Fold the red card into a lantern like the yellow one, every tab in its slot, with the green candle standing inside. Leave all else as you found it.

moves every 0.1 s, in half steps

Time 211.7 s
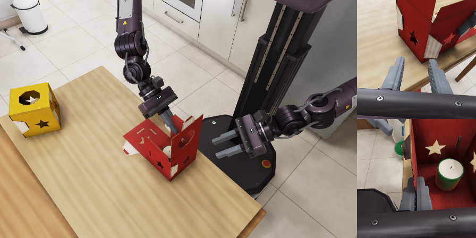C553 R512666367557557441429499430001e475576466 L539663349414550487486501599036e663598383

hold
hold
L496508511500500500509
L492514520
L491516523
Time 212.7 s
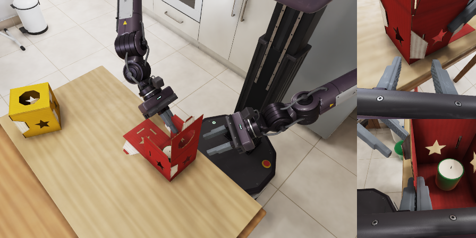C553 R512666366557557441429499430001e475576466 L533668356414550487485501599045e658602387

L471500507
L472498504
L481498496
L489498486
L496498484
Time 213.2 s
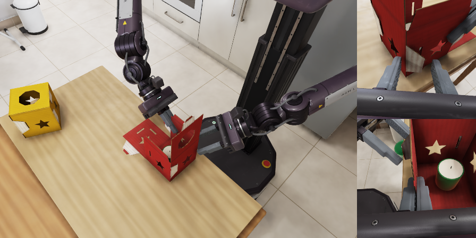C553 R512666367557557441429499430001e475576466 L526668355414550487485501599045e653604386

L499498488500496500500
L500500492500494500500
L501500494500492502500
L501498494500490502500
L503498495500490500500
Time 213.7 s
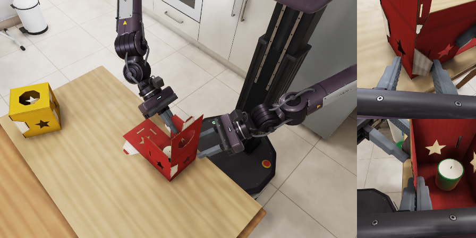C553 R512666366557557441429499430001e475576466 L525669353415550482480500598045e651605388

L503498495500490500500
L505498495500488500500
hold
L502500501
L501500512
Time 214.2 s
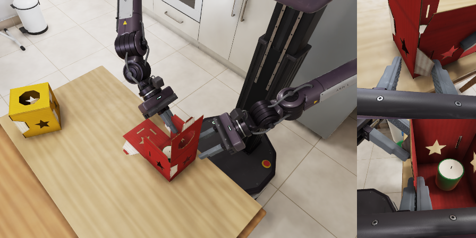C553 R512666366557557441429499430001e475576466 L526668352417550476473500596045e651605391

L503498522500498500500
L511492520500490500500
L520488514498480500500
L522490513498476500500
L520496516500476500500
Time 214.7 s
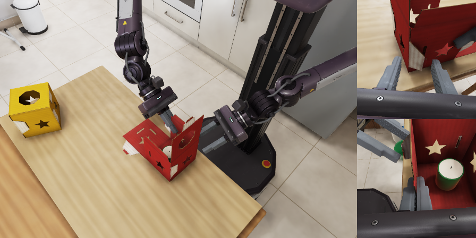C553 R512666367557557441429499430001e475576466 L529667356420550466461501592045e652603400

L515504519500474500500
L509510521500476500500
L503508514500486500500
hold
L502500500
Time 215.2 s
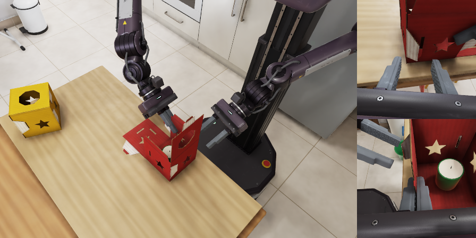C553 R512666367557557441429499430001e475576466 L531668360427550454447501585045e648601410

L502500500500500500468
hold
L502498501
hold
hold
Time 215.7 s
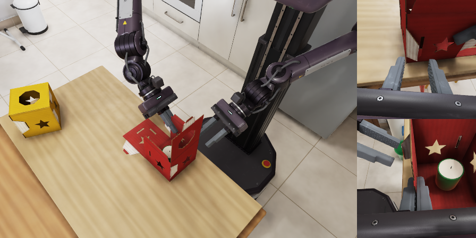C553 R512666367557557441429499430001e475576466 L531668360427550454447501585028e648601410

hold
hold
hold
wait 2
L494502499500492502500
L483504498500482502500
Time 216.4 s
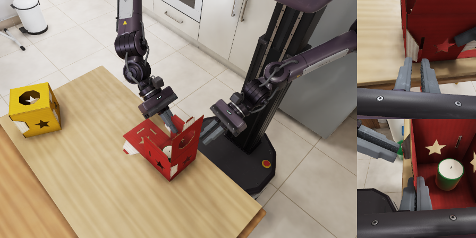C553 R512666367557557441429499430001e475576466 L530669360429550451443500582013e647601411

L479502499500480500500
L482502500500482500500
L491502496500488500500
L500500490
L505500487
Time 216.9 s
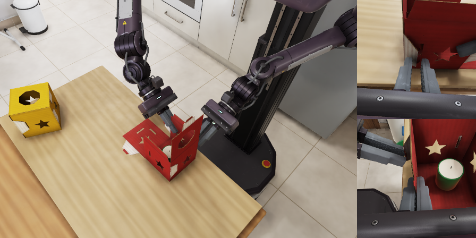C553 R512666367557557441429499430001e475576466 L526670358435550443434500576013e638602416

L505498487
L503498487
L502498489
L502500489
L502498489
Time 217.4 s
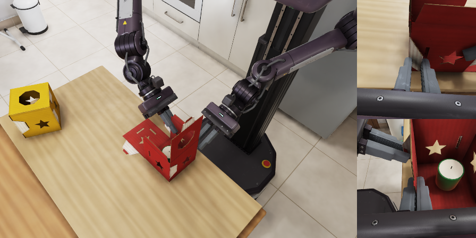C553 R512666366557557441428499430001e475576466 L526670356434550443435500576013e638603415

Le501506487
Re496494493 Le506510474
L501500498500500500496e509512467
L504500499e505508478
L506500499e502502491
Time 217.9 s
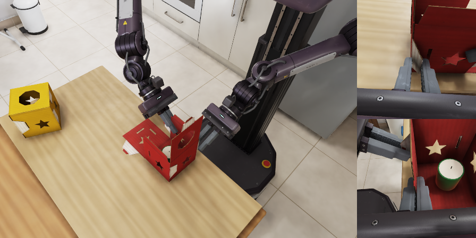C553 R512666366557557441428499430001e474575466 L527670355435550443435500576013e640605409

Le501500496
L506500499
hold
hold
hold
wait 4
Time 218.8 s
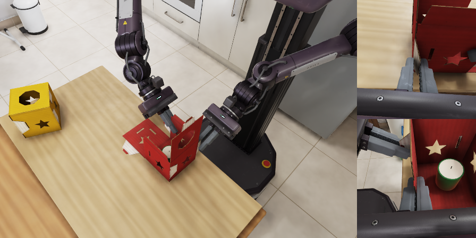C553 R512666367557557441428499430001e474575465 L527670354435550443435500576008e641605409

L502498501
L506498507498496500500
L506498517498492500500
L502498526500490500500
L499498531500492500500
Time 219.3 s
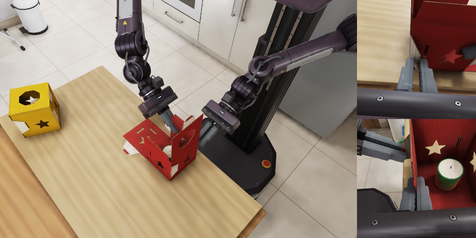C553 R512666367557557441429499430001e474575465 L528669358438550439430501572008e639604413

L503500524500498500500
L511500512500506502528
L518498496500514502500
L520496481500520500500
L521496475500522500500
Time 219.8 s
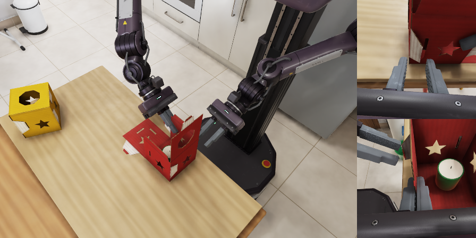C553 R512666367557557441429499430001e474575465 L531669358432550446438501579035e645603410

L521496475500522500500
L521496477500522500500
L521496477500522500500
L521496475500522500500
L519498475500522500500
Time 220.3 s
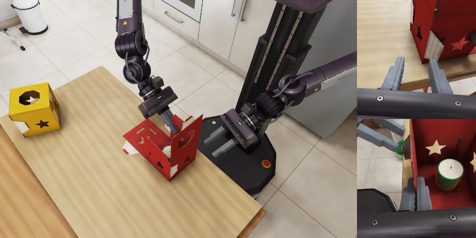C553 R512666367557557441429499430001e474575465 L536668352422550462456501590036e656601396

L513498485500514500500
hold
hold
hold
L479498507
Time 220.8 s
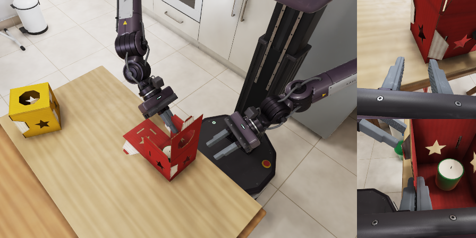C553 R512666367557557441429499430001e474575465 L537668350421550465460501592036e659600391

L459498509
L460498511
L474498512
L484498510
L487498505
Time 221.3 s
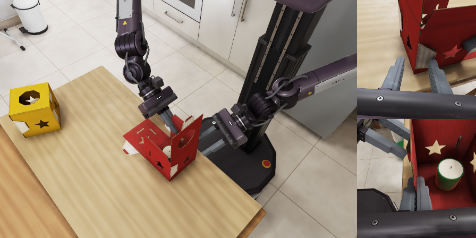C553 R512666367557557441429499430001e474575465 L528668353421550465460501592036e652604393

L489498498
L492500494
L494500491
L498498490
L504498489
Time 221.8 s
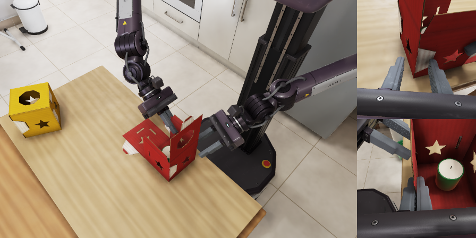C553 R511666366557557441428499430001e474575465 L526668351421550465460501592036e650605392

L509498488
hold
L508498498500504502500
L525494511500516502500
L548490520500528500500
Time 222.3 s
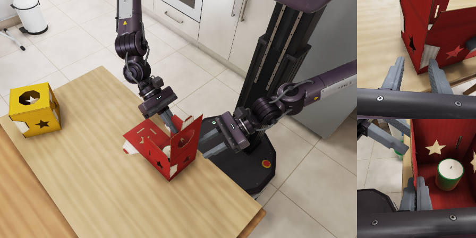C553 R512666367557557441428499430001e474575466 L530667352418550472468500595036e654604389

L556478501500536500500
L551470480500534500500
L530480481500522500500
hold
L500498502
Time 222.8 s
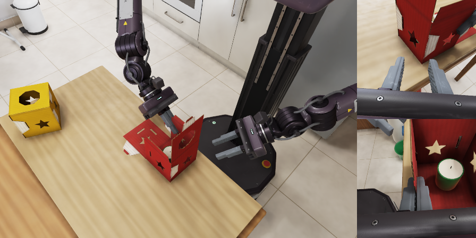C553 R512666366557557441429499430001e474575465 L539663349414550489487500599036e665596375

hold
hold
hold
R509498496498516500500 L510500491486504503496
R514500491498532500500 L519500485472508504500
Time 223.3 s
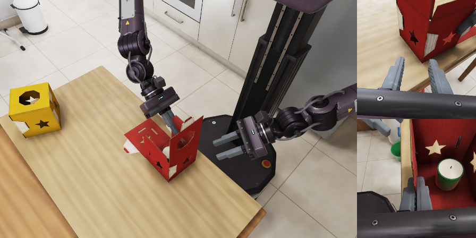C553 R513666365552557436423499436001e475576467 L540663348413548487489507599036e665595375

R517498492500538500500 L524498486466510506500
R518498490500538500500 L522498487464510506500
R515498486500538500500 L524500486466510506500
R513498485498538500500 L524500486466510506500
R513498485498538500500 L521498485466510506500
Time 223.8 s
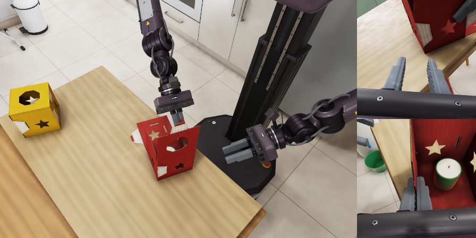C553 R516666362526557422405499468001e480582475 L546663344409538481497538592032e669592373

R513498485500536500500 L521500485466510506500
R510498483500536500500 L524502486466510506500
R508498482498538500500e526532490 L524504488466510506500
R508498482498538500500 L522506491466510506500
R508498482498536500500 L523508493466510506500
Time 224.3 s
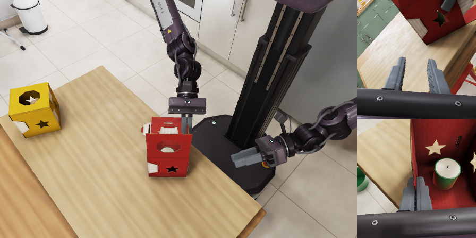C553 R519666357497557418400499503001e487591474 L552665340406527480503566575032e670591370

R506498480498536500500 L521510495466510506500
R504498481500538500500 L522514497466508506500
R502498481500538500500 L520516499468508505500
R501498479498536500500 L519516502468510505500
R499498480498536500500e548532452 L519518502466510506500
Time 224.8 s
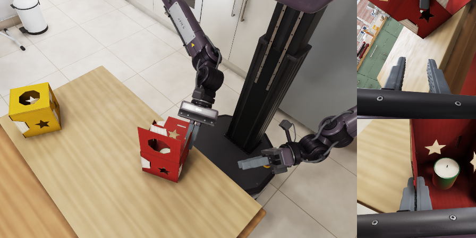C553 R519666351469557424407500537001e500601467 L558669339403516482505586551032e668592368

R499498480500538502500 L517520504466510506500
R497498480500538502500 L515518505466510506500
R495498481498538500500 L517518504466510506500
R494498481498538500500 L518518506466510506500
R492498481500534500500 L515516505468510505500
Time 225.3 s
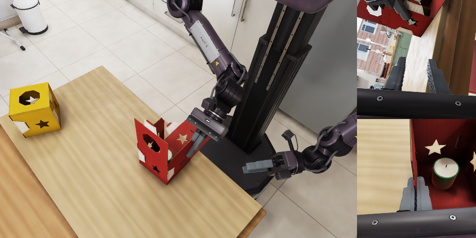C553 R518666345444558440426499568001e515608452 L562674340401505488503598521032e663596366

R493498489500520500500 L509510504482506502500
R498498499500506502529 L502502501494502501500
L499498504
hold
hold
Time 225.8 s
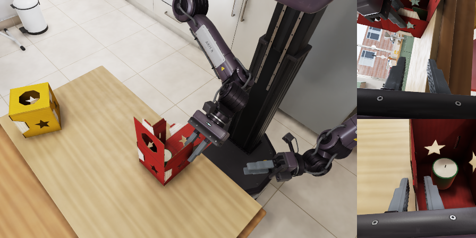C553 R517666344441558444430499572029e520608447 L563675340401504490502599515032e661597366

hold
hold
hold
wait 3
R499498502 L499500502
R497498503
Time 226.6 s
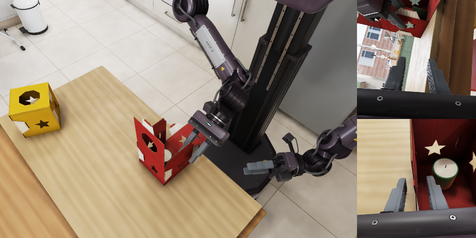C553 R517666344441557443430498572030e520608447 L563675340401504490502599515032e661597366

L499498504
hold
hold
hold
R527472529e495500503
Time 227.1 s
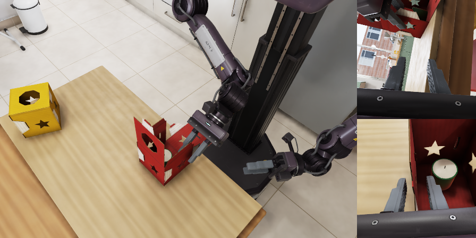C553 R517665344441557444430498572030e519608447 L563675340401504490502599515032e661597366

R553446553500500498500e490500509
R552444556501496485500e477498526
R534452550502492473500
R510472553503490467500
R492492561502490465482 L495500505
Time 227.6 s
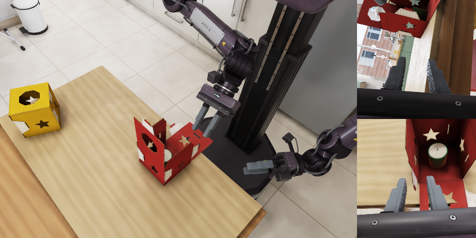C553 R527654359458569441427512567030e511607459 L563675340401504490502599515032e661597366

R482502564503490467500 L489504525498500500500
R479506560501490469500 L485506549496500501500
R479510560501490469500 L481508560494502499500
R479512560501490469500e498462605 L479510558494502499500
R477512561503488469500e493458584 L476510557494502501500
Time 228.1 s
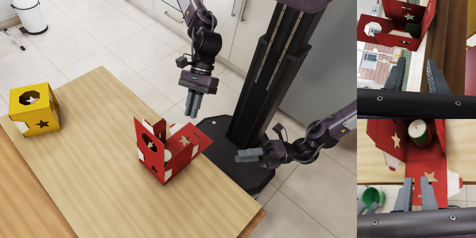C553 R520656375485578440428533561012e506599492 L558678353400503491502599511032e659600370

R478514563503488467500e484456565 L477510561494502501500
R476520565502488465500 L478510563494502501500
R475526561504488464500 L478510563494502501500
R472536548504488464500 L478510563494502501500
R468548530504488464500 L480512562494502499500
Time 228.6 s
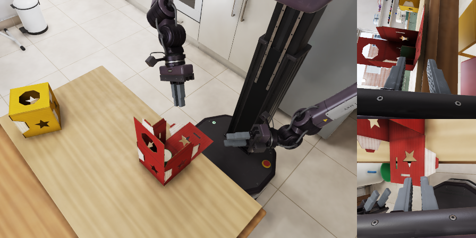C553 R513664390518580442436554555012e500588504 L551681370400501493501600505032e654604376

R469556515504488464500 L472510558494502501500
R470560503503490467500 L465510551494502501500
R485558489503490467500 L452506534
R507556478503488467500 L444502515494502501500
R513538478502492475500 L455500502
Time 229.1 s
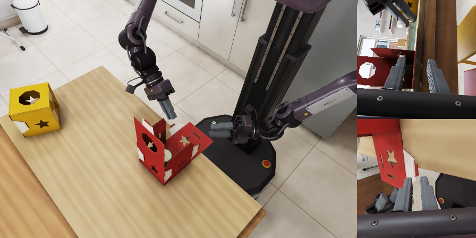C553 R509680388548570447451571550012e497595489 L539683380400499494499600500032e644608380

R508516490 L481498498
hold
hold
hold
L500500500
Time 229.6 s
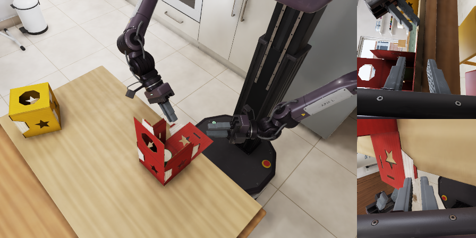C553 R509681388549569448453572551012e497596485 L538682380400500494500600500032e643609380

hold
R501500496
hold
hold
L500498500
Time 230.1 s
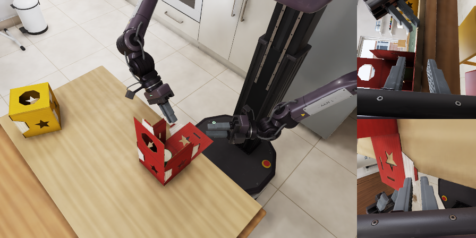C553 R509681387549569448453572551012e497596484 L538683380400500494500600500032e643609380

L479498499
L458498497500500498500
L450498497
L452498499502498500500
L467498499
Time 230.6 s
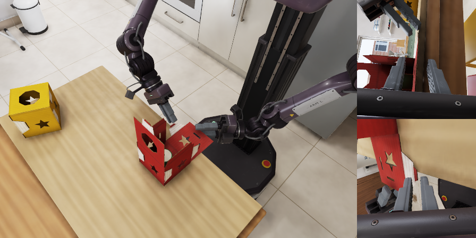C553 R509681387549569448453572551012e497596484 L526682379400500493500600501032e636611380

L485498499
L496498499
hold
hold
L504500501500500500468
hold
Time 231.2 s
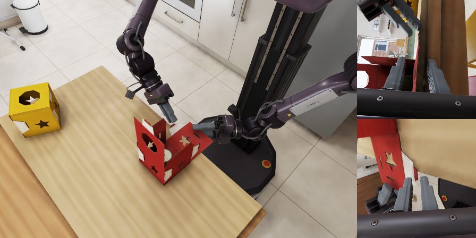C553 R509681387549569448453572551012e497596485 L525682379400500493500600501032e635611380

hold
hold
hold
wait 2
L500498500
hold
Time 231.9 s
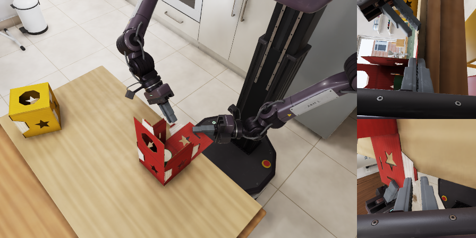C553 R509681387549569448453572551012e497596484 L525682379400501493501600501001e635611380

hold
L502498500
hold
L503498497
hold
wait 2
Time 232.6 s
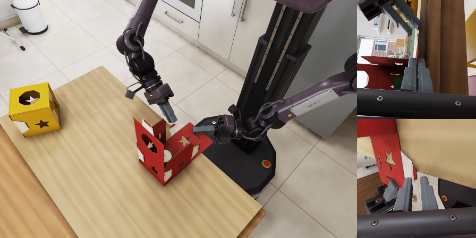C553 R509681387549569448453572551012e497596484 L525682378400501494501600501001e635611380

R510506491500498500500
R517514484504498499500
R515512486512500509500
R508504492521500520500
R505498497526500525500
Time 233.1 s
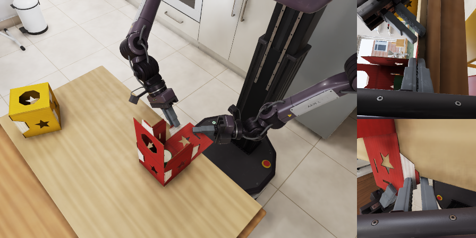C553 R511683384545577455448564556012e497598481 L525682378400501493501600501001e635611380

R504496499527500527500
R504496499527498527500 L502498501
R504496499526498525500
R505498497526500525500
R505498497526500525500
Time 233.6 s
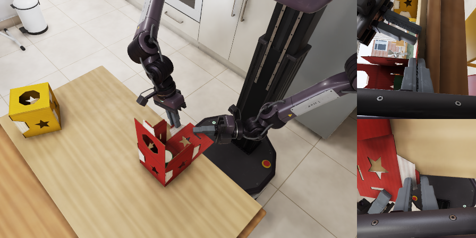C553 R511683384524594477435533569012e496598473 L526682378400501493501600501001e635611380

R507496496526498525500
R507496496526498525500
R507498496521498522500
R507498496519500518500
R506498499518500516500
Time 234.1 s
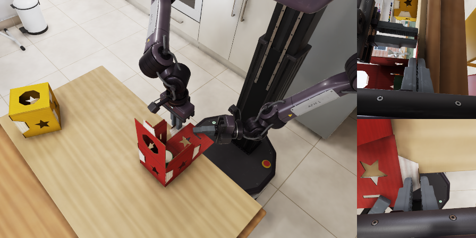C553 R512682383502600499431502573012e499601458 L526682378400501493501600501001e635611380

R505496497515500513500
R507496494508500508500
R509496494503498503500
R509498496
R508498498
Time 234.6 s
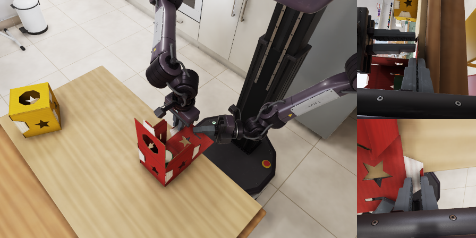C553 R513682382495600507431492572012e501601450 L525682378400501493501600501001e635611380

R506500499497500497500
R505500497495500495500
R504502499492502492500
R502504501492502492500
R500502502495500495500
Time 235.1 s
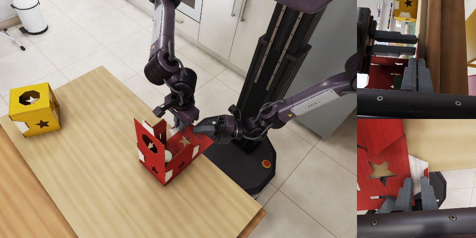C553 R514682381500600502431499573011e501601453 L525682378400501493501600501001e635611380

R501500504
R497488507e490494502
R489478515 L502498500501502498500
R467482534 L500486500510500489500
R451492553498498500524 L498474500520500479500
